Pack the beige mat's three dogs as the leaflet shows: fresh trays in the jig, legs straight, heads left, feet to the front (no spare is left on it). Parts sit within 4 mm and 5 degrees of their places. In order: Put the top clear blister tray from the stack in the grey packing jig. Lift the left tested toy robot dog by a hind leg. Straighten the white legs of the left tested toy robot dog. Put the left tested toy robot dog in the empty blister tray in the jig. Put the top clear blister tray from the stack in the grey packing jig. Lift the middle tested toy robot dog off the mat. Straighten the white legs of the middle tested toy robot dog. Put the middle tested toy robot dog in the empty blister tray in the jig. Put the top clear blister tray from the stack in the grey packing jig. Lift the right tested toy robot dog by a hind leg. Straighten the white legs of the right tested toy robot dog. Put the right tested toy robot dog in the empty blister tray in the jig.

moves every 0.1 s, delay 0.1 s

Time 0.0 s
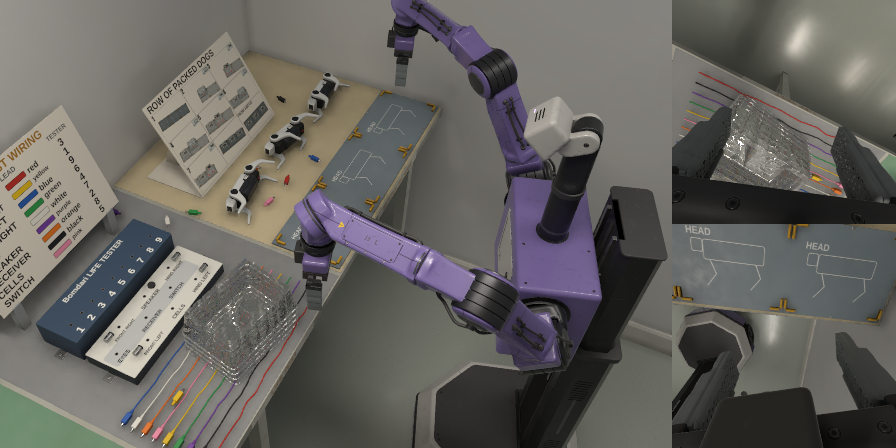C548 R548787651500600500514500599094e590735578 L494790467500600500486500401094e564738422

hold
R500498500 L500498500
R500492500e500492500 L500491500e500492500
R500483500e500483500 L500482500e500483500
R500473500e500475500 L500473500e500474500
R501466500e501471501 L501466500e501471501
R501466500e501471501 L501467500e501471501
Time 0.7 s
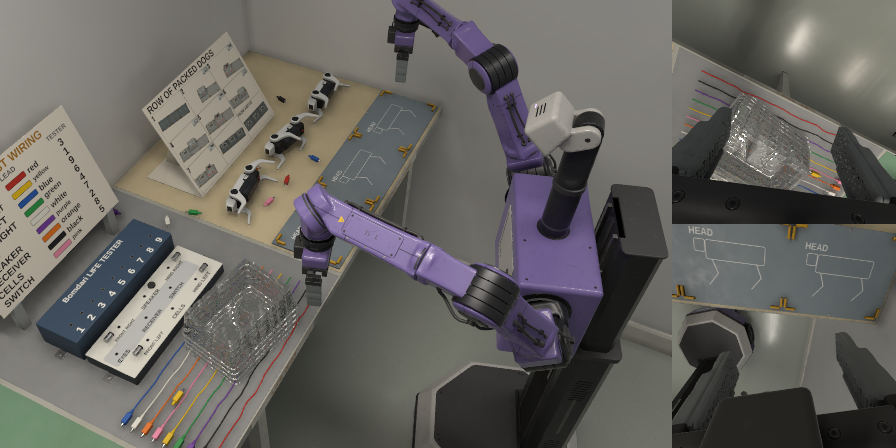C548 R548782651500600500514500599094e590731579 L493786468500600500486500401094e564734422

R500468500e501472501 L500469500e501471501
R500472500e500472500 L500472500e500472501
R500473500e500472500 L499473500e500472500
R500473500e500472500 L500473500e500472500
R500474499e500472499 L500474499e500473499
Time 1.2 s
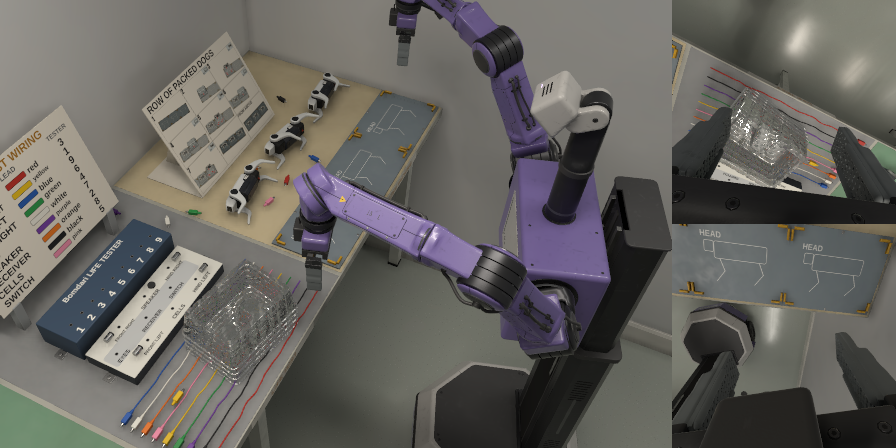C548 R548769651500600500514500599094e591719579 L494773468500600500486500401094e564723423

R500479499e499473499 L501479499e499474498
Re499482499
R500495500 L500495500
hold
hold
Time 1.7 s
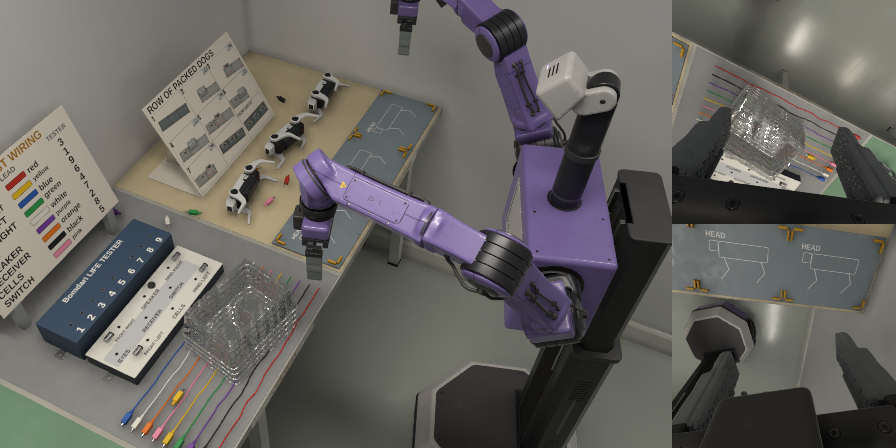C548 R548762651500600500514500599094e590710579 L494766467500600500486500401094e564714422

hold
hold
R493507485494504500468 L511500487505501491468
R486515469487509500500 L522502472509502481500
R477525447478515497500 L533505452510507472500
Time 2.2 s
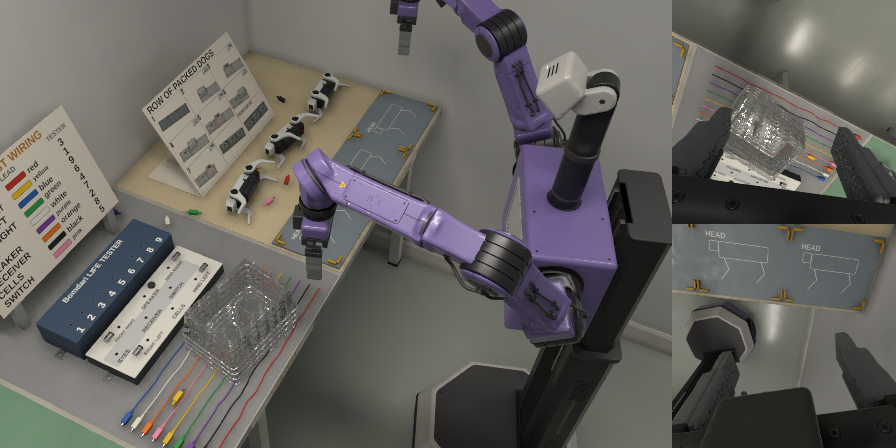C548 R547762650500600499515501599080e590710579 L494765467501600500486500401094e564714422

R474528431473518493500 L538509437508513470500
R476528421470518487500e488506501 L538514426502521473500e502515463
R484526416471517480500e487507499 L534519421497526480500e505514464
R496522415475512471500e484508495 L526526420493530488500e508517461
R508520416482504462500e482509490 L517533421491531497500e511524454
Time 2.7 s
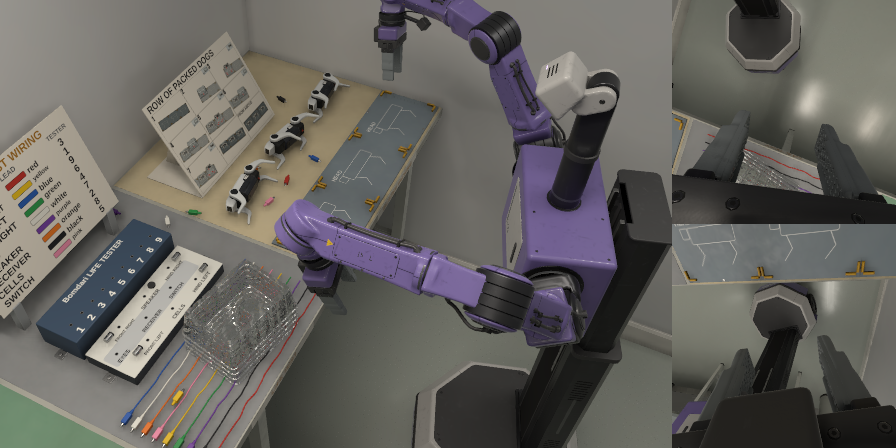C548 R538773624507593465538530587062e587712579 L508769443537593504471515406062e564719407

R523518426494492455500e476510479 L507543427493528507500e515538442
R533517440505479451500e471512467 L499552435497521516500e520554432
R536515460514467454500e469515455 L494559450503509523500e528570429
R531513477517457459500 L494561464509498527500e535582433
R520510491516450464500 L499552479511491526500e537584446
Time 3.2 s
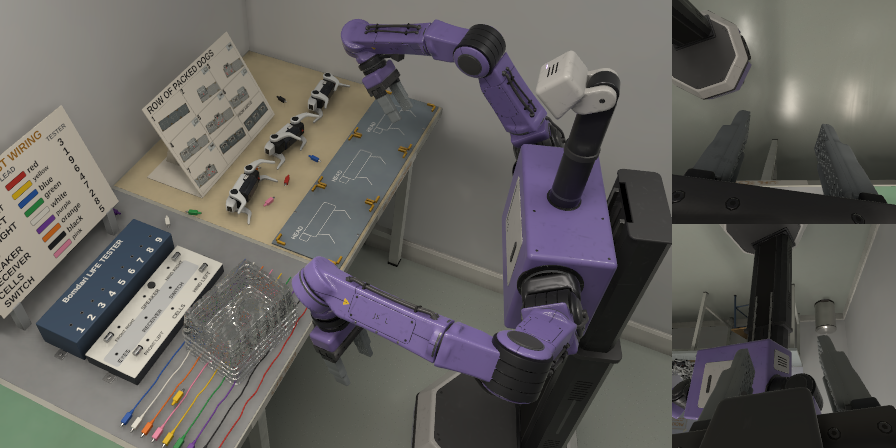C548 R546781596560571463542511590062e577716569 L511787415526596486440504420062e571736383

R508508498513445467500 L504539490511488521500e536575461
R491506499509442471500 L506522497507490513500e523551479
R474505496506440474500 L504510500
R454506487502438481500
R438509478498437486500
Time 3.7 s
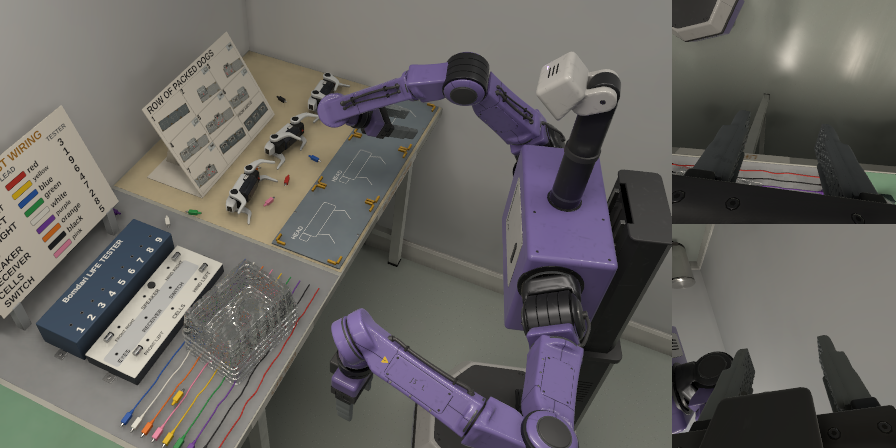C548 R548784593587536533468490594062e570722554 L511802409500600500450500413062e583762368

R427510468493440493500
R421511461489444498500
R420514455483452505500e489511526
R421518450478460510500e486516531
R426525445470472518500
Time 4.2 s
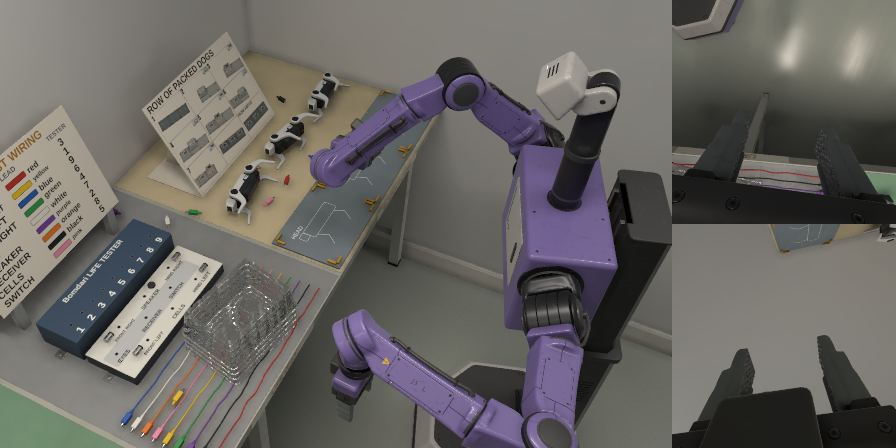C548 R520788581539534585409502541062e567725555 L511802409500600500450500413062e583762368

R432531441464483523500
R441536438456497527500
R449537436451509527500e485527524
R457538436447520523500e486530524
R463536439446527517500e486532523
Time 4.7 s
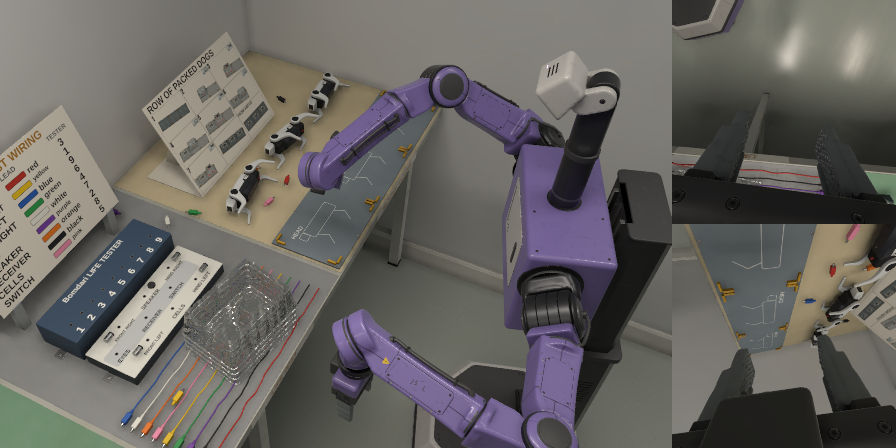C548 R494801557504578563404486523062e560734565 L511802409500600500450500413062e583762368

R469531448451529511500e489530520
R475526459459526507497e491526518
R484533474473518503497e492525513
R492541487e493523509
R497536495
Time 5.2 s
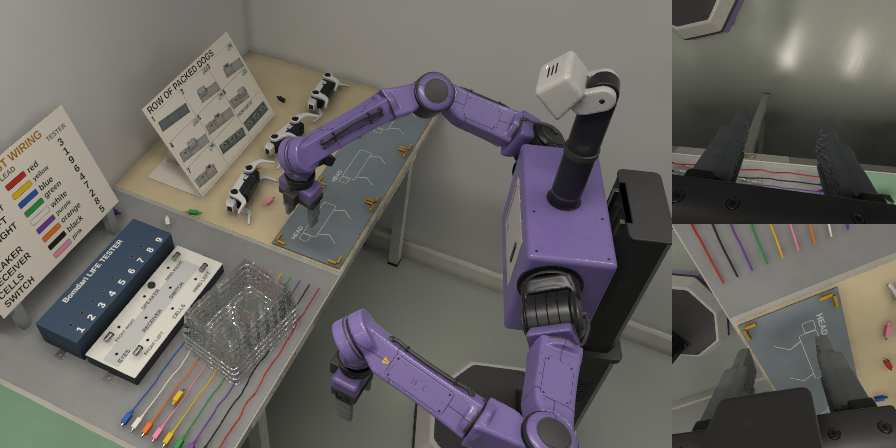C548 R481814537500600505421497561059e555746572 L511802409500600500450500413062e583762368

R499522499
hold
hold
hold
R500500501
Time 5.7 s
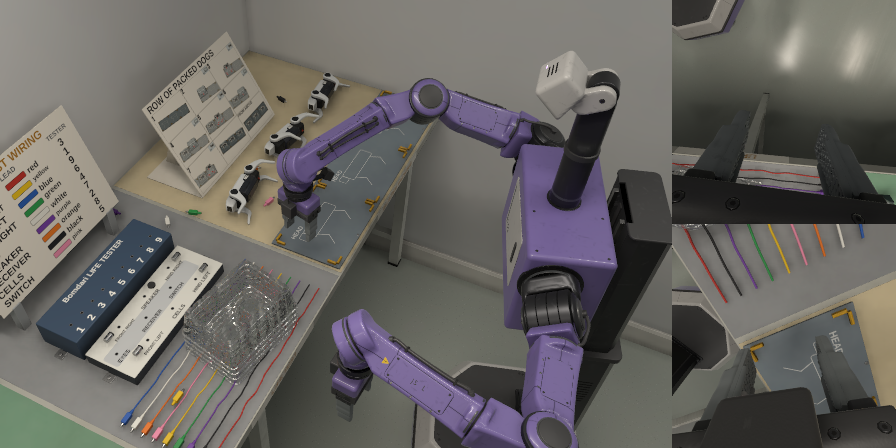C548 R481823536500600500423500563059e554751573 L511802409500600500450500413062e583762368

hold
hold
R500500501
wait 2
B500500497
B500500489
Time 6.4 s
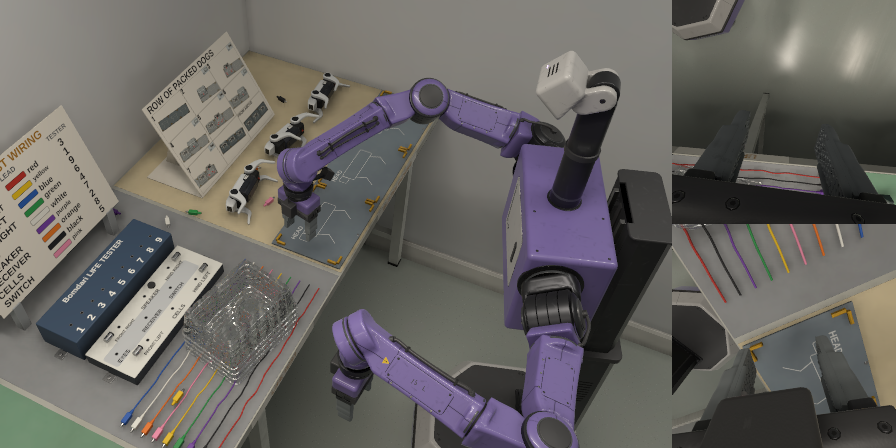C548 R481823536500600500423500563059e554751573 L511802409500600500450500413062e583762368

B500500477
R500500502 L500500501 B500500463
B500500451
L499500503 B500500441
R501500502 B500500432
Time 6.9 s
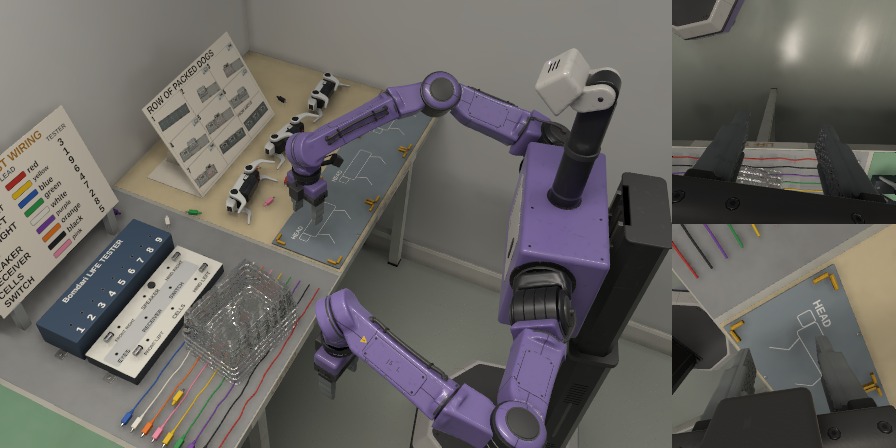C548 R486823553500600500430500572059e561751580 L502802423500600500441500419062e571762373

B500500425
R501500501500501500500 B500500420
R501500501 B500500417
B500500416
B500500417
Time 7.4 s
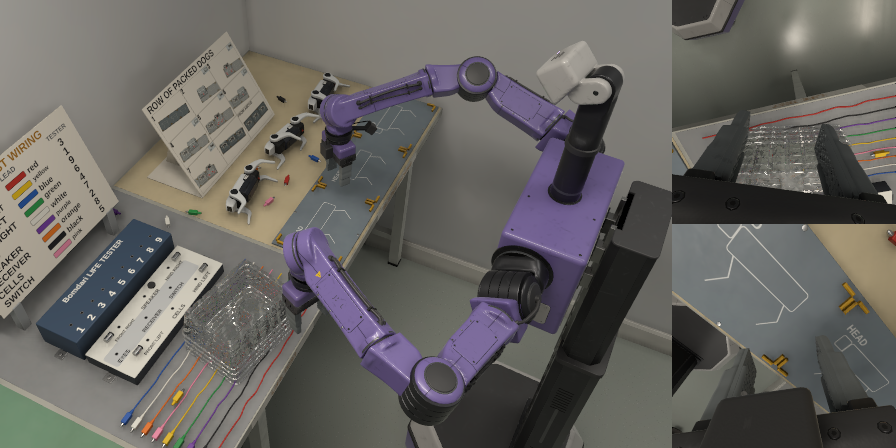C548 R507823589500600500453500588059e586750595 L488802460500600500422500438062e542762392

B500500420
B500500425
B500500432
B500500442
B500500452
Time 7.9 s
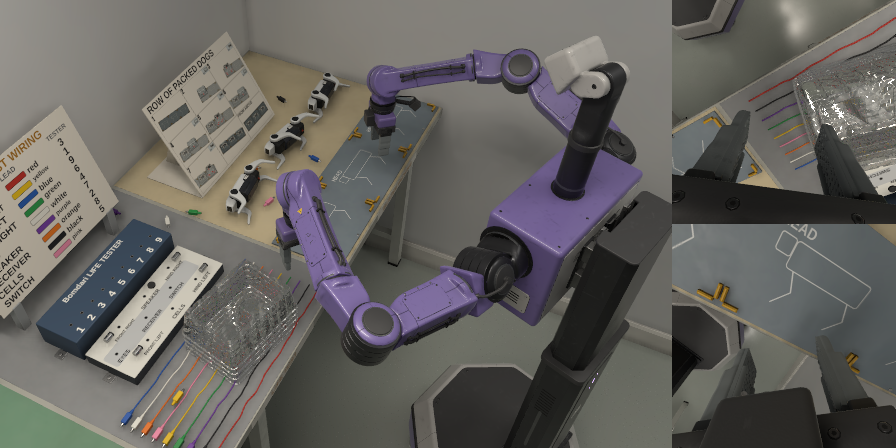C548 R536823618500600500477500597059e614750603 L484802499500600500408500460062e517762420

R499500499 B500500464
L500500498 B500500476
R498500498 B500500489
R498499498500499500500 L500500497 B505500497
B516500500
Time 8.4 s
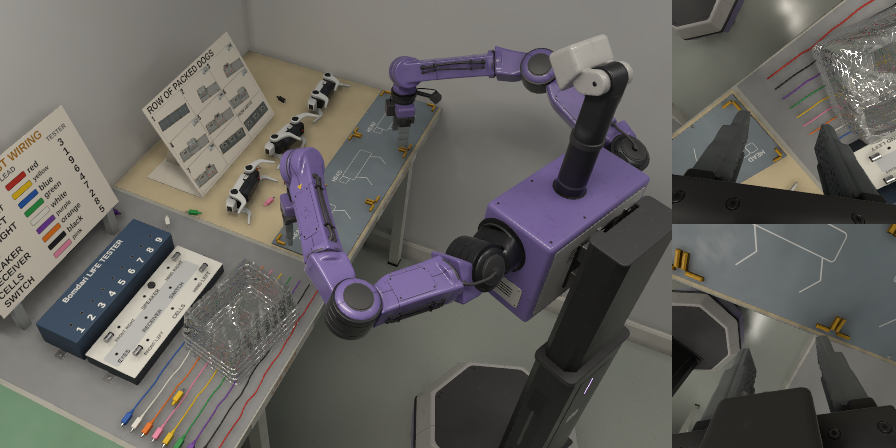C548 R548823627500600500486500599059e627751604 L485802512500600500405500469062e509762433

L499500500 B529500501
R498503504500500500500 B541500501
B552500500
R499502502 B561500499
B566500500
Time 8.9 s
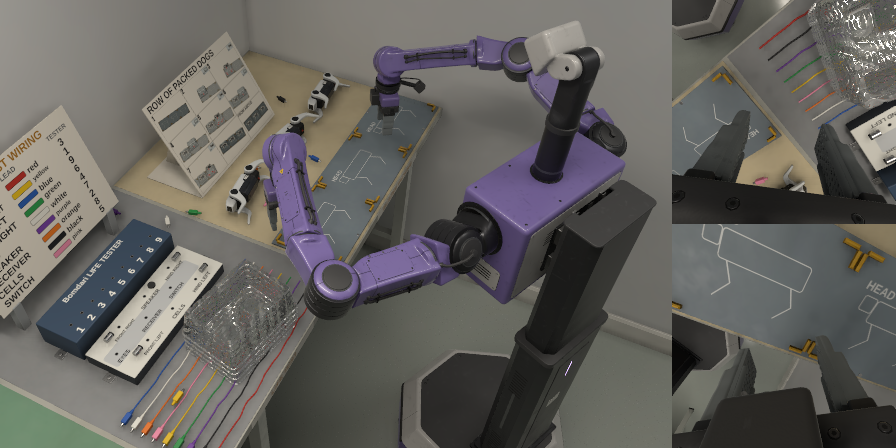C548 R536823641500600500486500599059e617751616 L473802526500600500405500469062e500762445

B569500500
B571500500
B569500500
B565500500
B558500499
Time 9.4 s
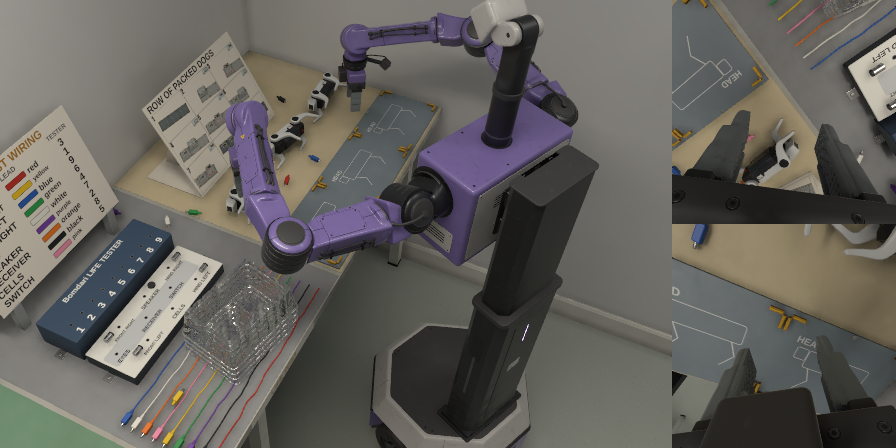C548 R513823667500600500486500599059e595750643 L451802553500600500405500469062e478762472

B549500499
B538500500
B526500500
B513500500
B503500505
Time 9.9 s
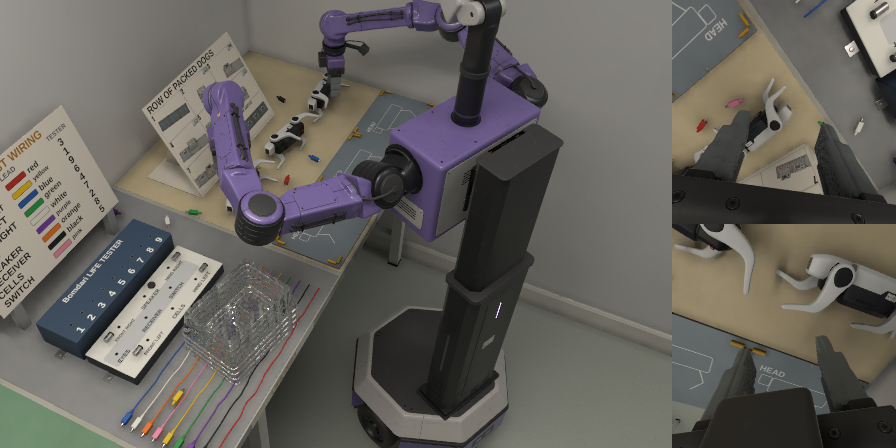C548 R501823683500600500486500599059e581750660 L438803569501600500405500469062e463762489

B499500516
B499500531
R499500499 L499501498 B500500546
R497501500 B500500558
R498500499 L499501498 B500500567
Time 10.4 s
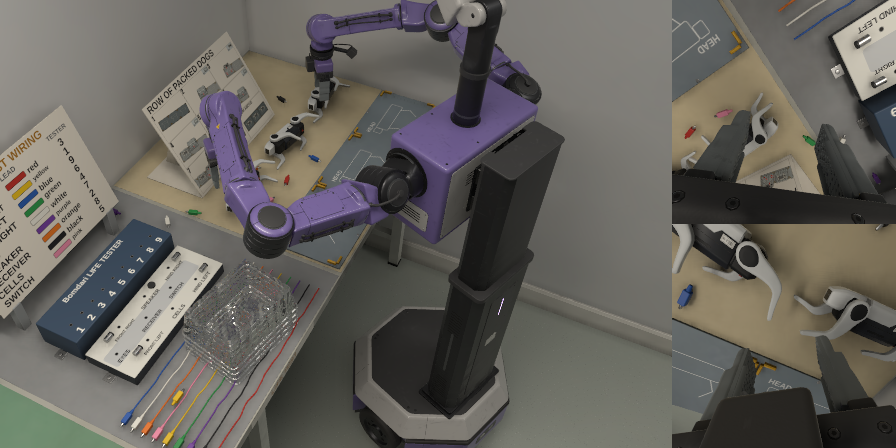C548 R489823675500600500477500597059e572750660 L437802555500600500408500461062e468762481

R499499498 B500500574
B500500579
L501499499 B500500582
B500500581
R500500500 B500500577
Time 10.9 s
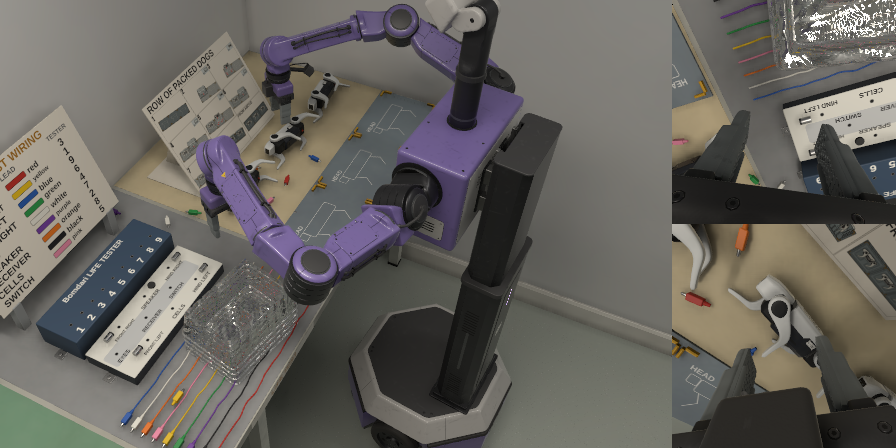C548 R460823645500600500452500588059e545751653 L441802516500600500422500438062e490763454

B500500570
B500500562
B500500551
R500500502 L500500502 B500500538
R500500502 B500500524
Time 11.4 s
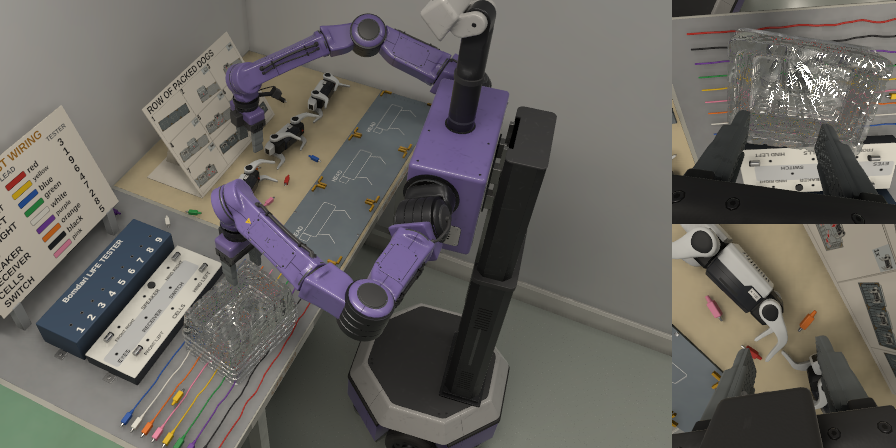C548 R442823615500600500434500575059e522751641 L453802485500600500437500422062e515763434

R501500503 L499500502
R501500503 L499499503
hold
hold
hold
